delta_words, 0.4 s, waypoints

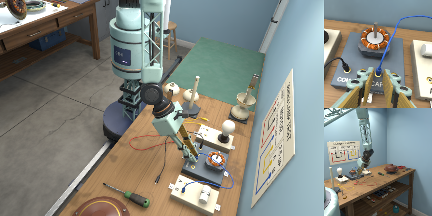R 206 777 599, 58 78 -24, -41 2 -91, 24. Base. Camera 840, 6 66 75, 100 -10 0

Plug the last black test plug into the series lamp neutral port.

R left 34 up 39 tipaway 6 cw 11 tipleft 4 open 1 B500500500
